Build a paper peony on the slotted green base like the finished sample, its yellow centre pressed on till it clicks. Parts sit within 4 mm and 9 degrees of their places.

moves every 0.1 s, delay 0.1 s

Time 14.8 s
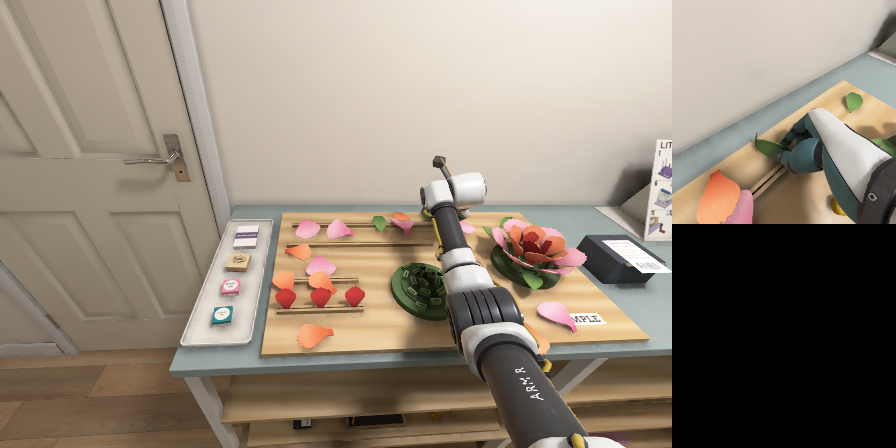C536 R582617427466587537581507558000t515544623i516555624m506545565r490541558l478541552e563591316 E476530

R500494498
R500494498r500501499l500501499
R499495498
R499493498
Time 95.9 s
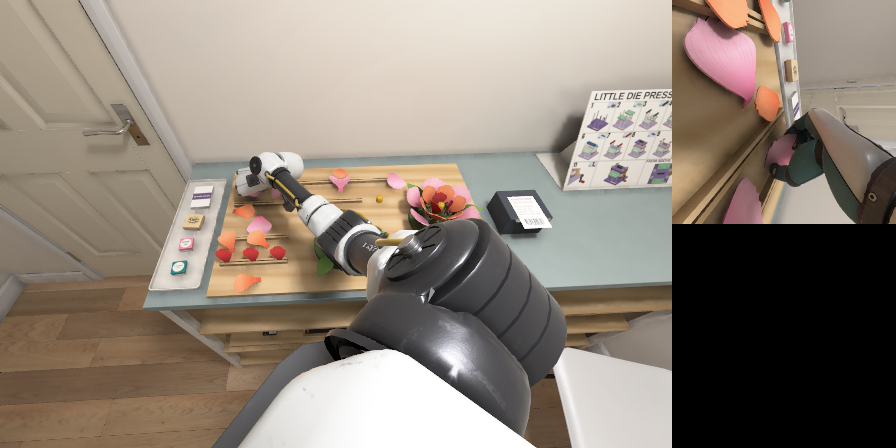C553 R435664409476577560407498464018t515522624i515565625m507544574r490540565l479539559e508611324 E447553

Rt501509498m500500497r500500497
Rt502507498i501493498m500500497r500500497l501501498
R501500499t502508498i501492497m500500497r500500497l501501498
Rm500500497r500500497l500501498
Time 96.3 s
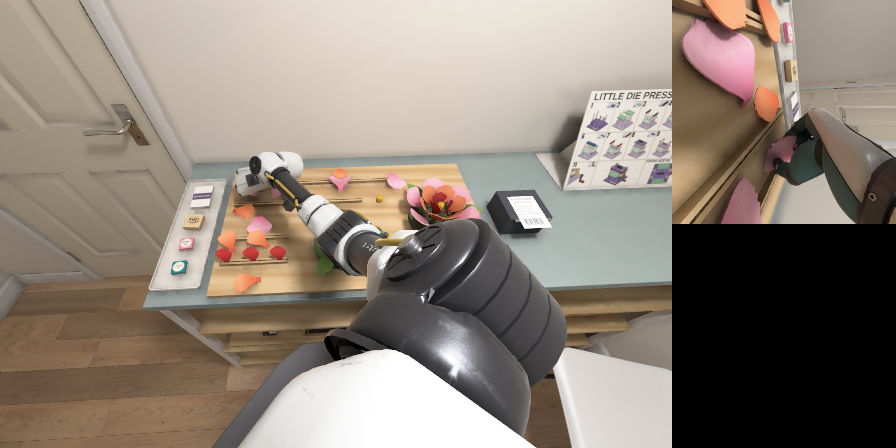C553 R435663409476576560407498464006t514530622i517558623m507544569r490540561l479540556e508611324 E447553

Rt502510498i501490497m500500497r500500497l500500498
R501499499m500500497l500500498
R501497499t503510498i501491498m500500497r500501498l500501498
R501496499t504510498i502490497m500500497l500501498
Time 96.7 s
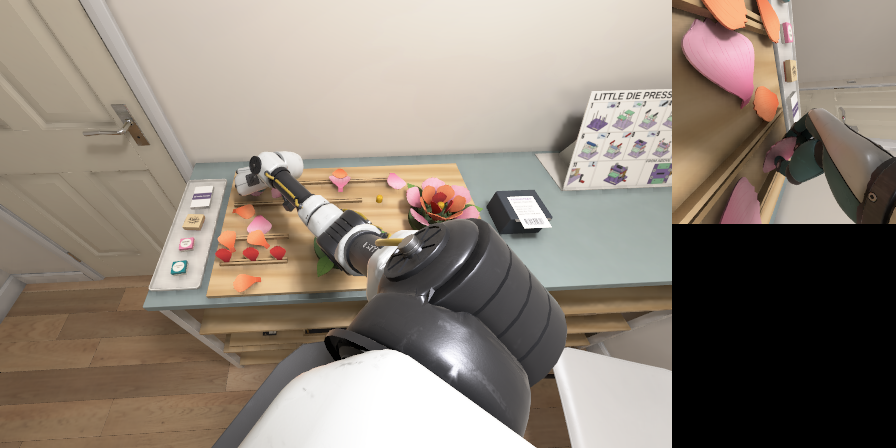C553 R435663409476576560407498464001t513533622i517555623m507544565r491540558l479541553e508611324 E447553

R501496499t504510498i502490497m499501498
R501495499i502490497r499501499
R501495499t503509498i501490497
R500494499t503510497i501490496r499501499
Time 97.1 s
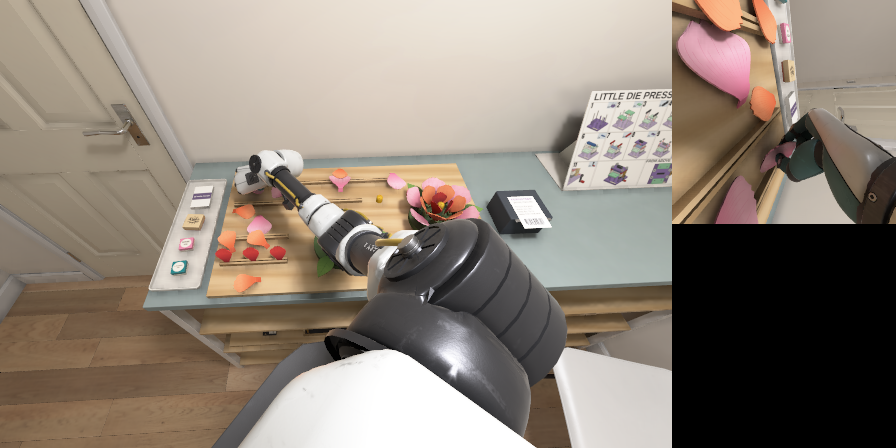C553 R435661409476577560407498464000t513537622i518551623m506545562r490541557l478541551e509611324 E447553

R500494498t503511497i501490496r500502499
R500493498
R500493498i502490496
R500493499t503512496i502489496
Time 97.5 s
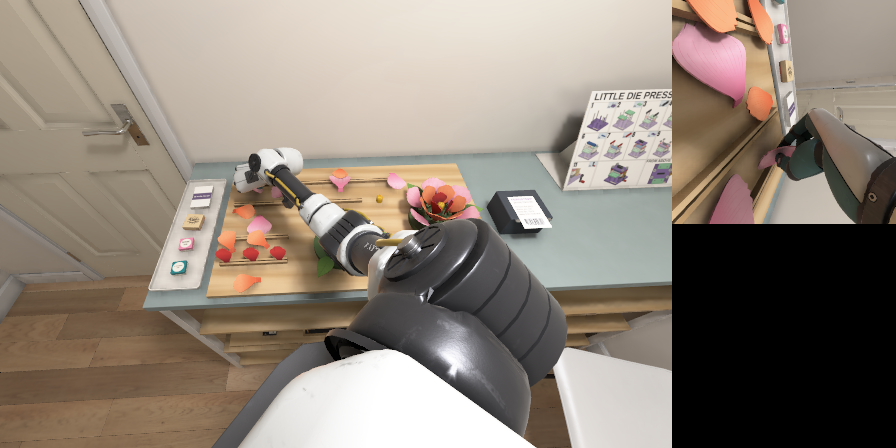C553 R435660409476577560407498464000t514537622i517550623m506545563r490543556l478541551e510611324 E447553

R500493499
R500493499
R500493498
R501493498t502514495
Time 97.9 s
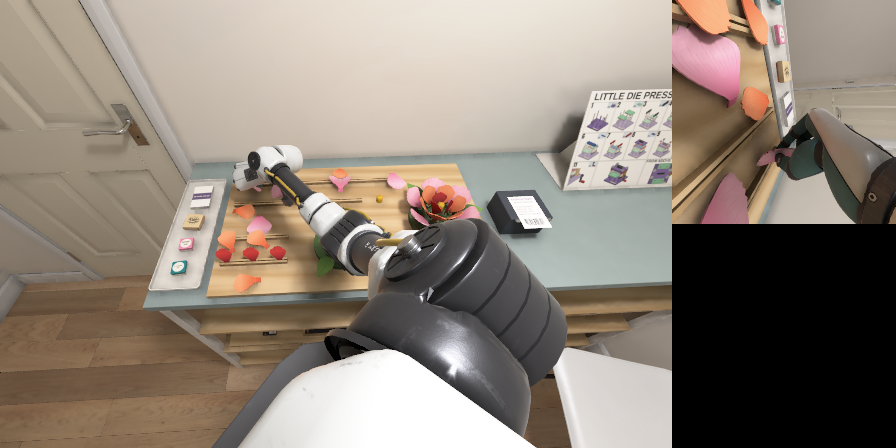C553 R435658409476577560407498464000t514537623i518549623m506545563r490543556l478541551e510611324 E447553

R501493498
R501493499
R500493499
R500494499
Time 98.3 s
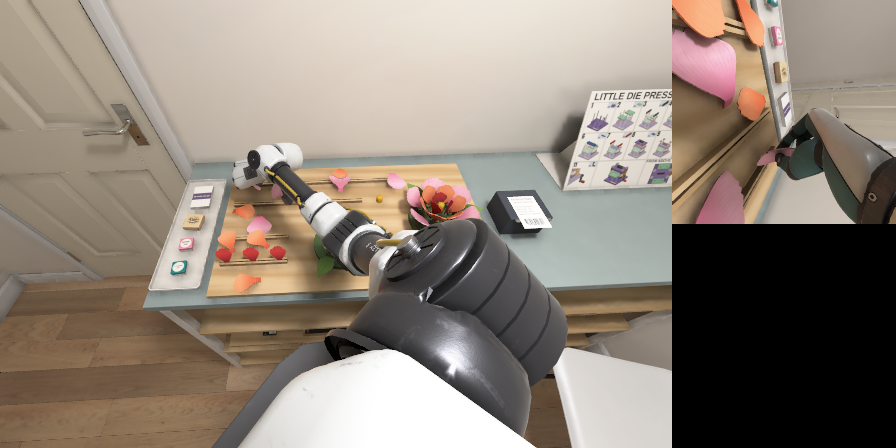C553 R435656409476577560407498464000t514537623i518549623m506545563r490543556l478541551e511611324 E447553

hold
R500492498
R500483498
R505473496
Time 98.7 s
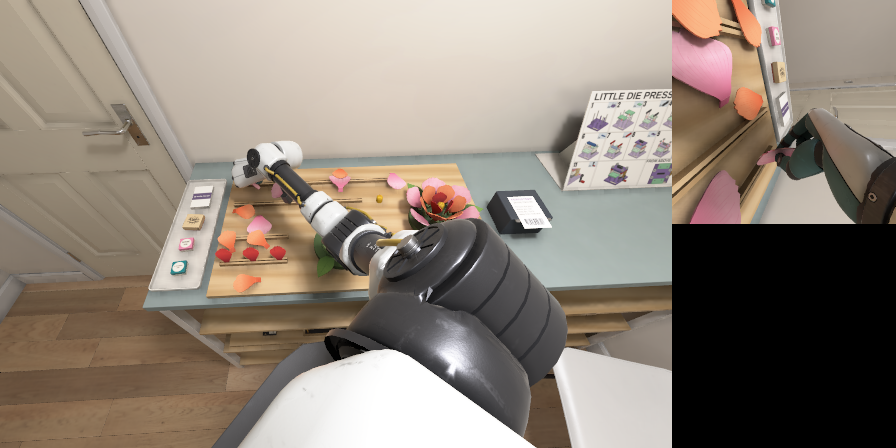C553 R435654409476577560407498464000t514537623i518549623m506545563r490543556l478541551e511611324 E447553

R512465491i502489495
R518463486
R520466484
R516476487
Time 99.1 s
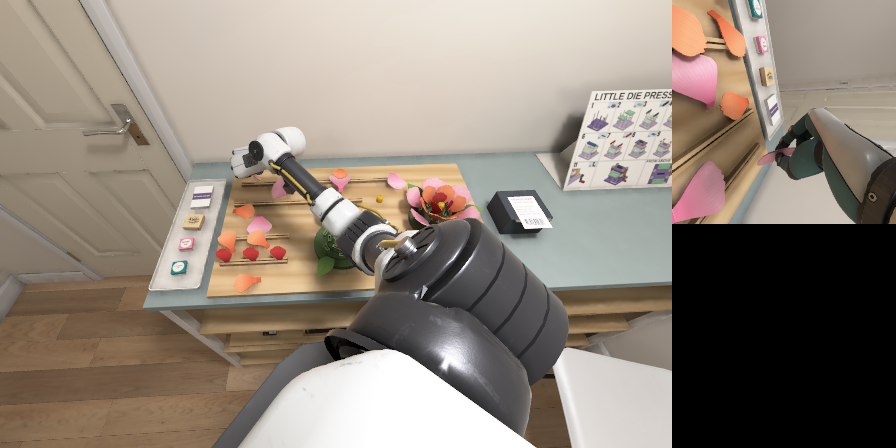C553 R440641406476576560407499464000t514538623i520549624m506545563r490543556l478541551e522613324 E447553

R508488493
hold
hold
hold
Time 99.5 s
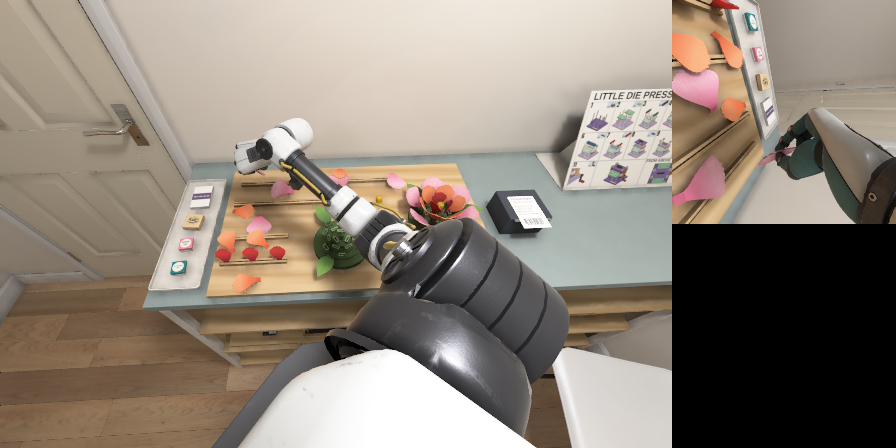C553 R443637403476577560407498464000t514538622i520549624m506545563r490543556l478541551e525612325 E447553

hold
R500498498t504512496i500489495
B498503496
B490510486
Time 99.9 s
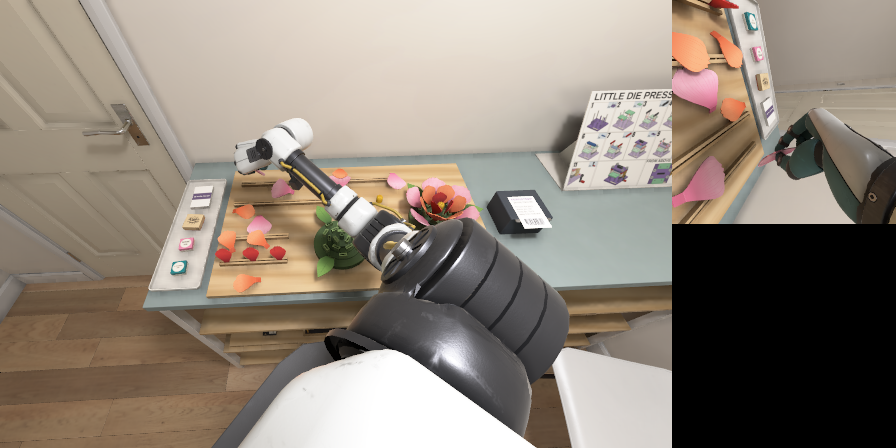C553 R443637403476577560407498464000t514538623i522548624m506545563r490543556l478541551e526612324 E447553

Rt503513496i497489495 B481521473
B474529463
B470534457
Rt506513495 B471532459
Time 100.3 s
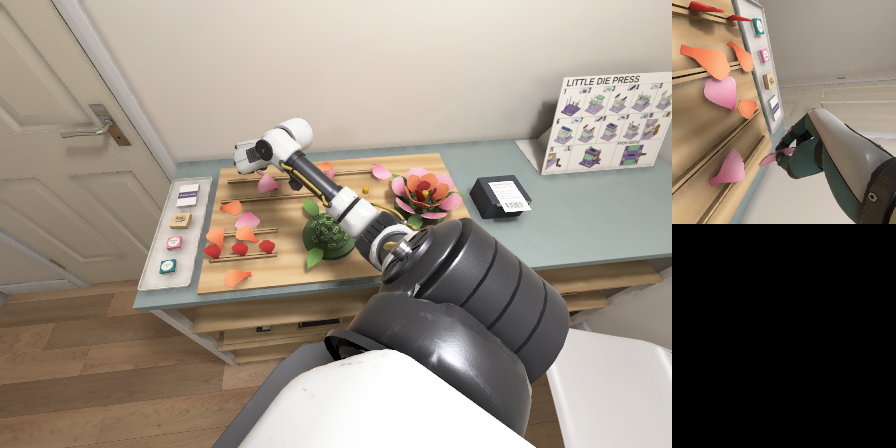C553 R443637401476577560407498464000t512538623i517549624m506545563r490543556l478541551e529613319 E447553

B477527466
B485518477
hold
hold
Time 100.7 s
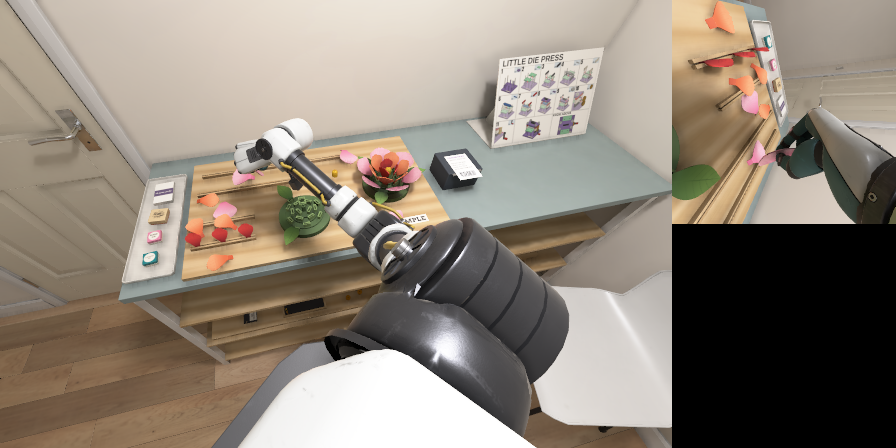C552 R443636405476576560407498464000t513538623i517549624m506545563r490543556l478541551e524612329 E447553

hold
hold
hold
hold
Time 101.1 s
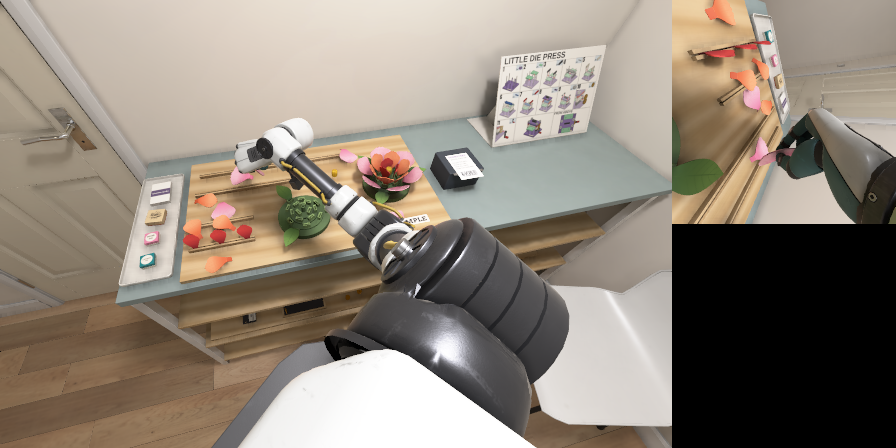C553 R443637403476577559407498464000t513538623i517549624m506545563r490543556l478541551e526612323 E447553

hold
hold
hold
hold
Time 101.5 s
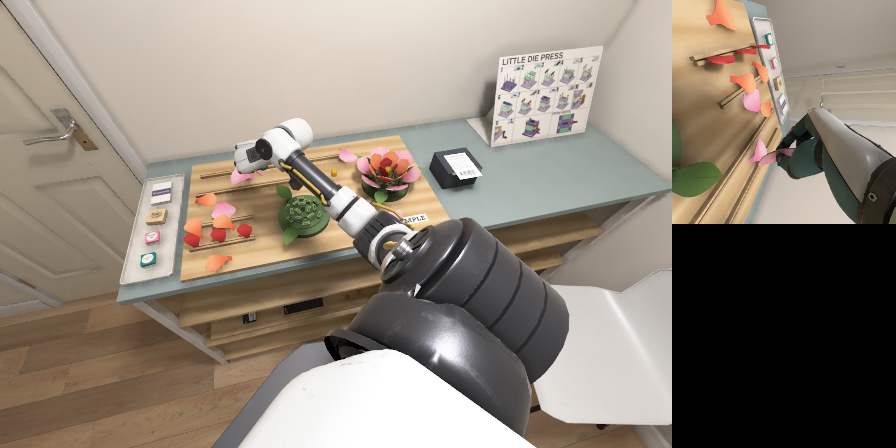C553 R443637403476577560407498464000t513538623i517549624m506545563r490543556l478541551e525612325 E447553

hold
R510499492504496493500t506512496i502489495
R521500486508491485500t506510497i501491496
R531501482512488478500t506508498i501492497
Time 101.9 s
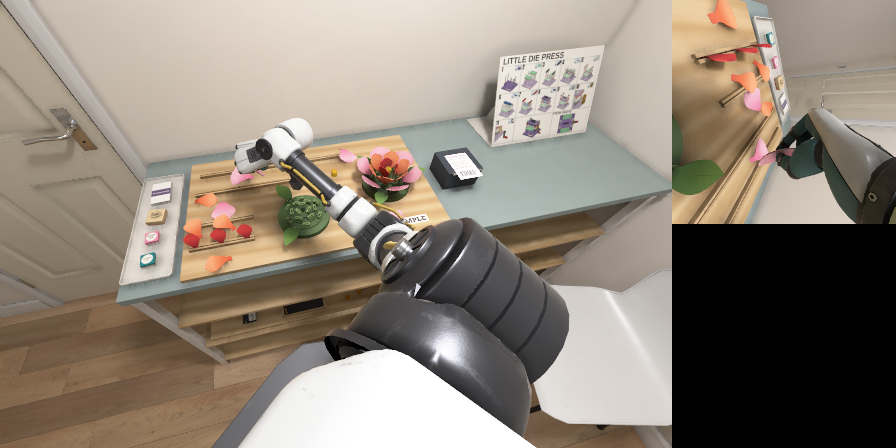C553 R446637402478576561408505461000t513538623i518549624m506545563r490543556l478541551e528613324 E447553

R535501481513486476500t506508498i501493497
R538501479513485474500t505507498i501494498
R539501479512485474500i501495498
R539501479512485474500
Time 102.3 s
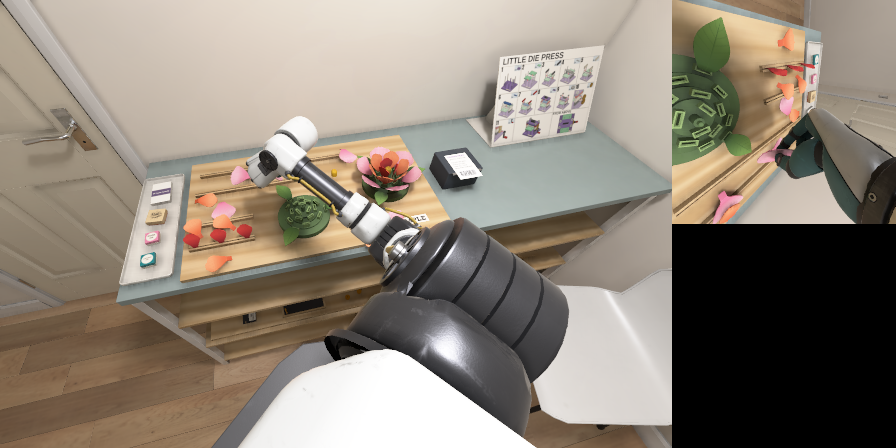C553 R460638395490569571425542448000t514537623i517549624m506545563r490543556l478541551e536615321 E447553

R540500478512485473500
R541500478512485473500t504507498
R542500477511485473500
R543500477510485473500
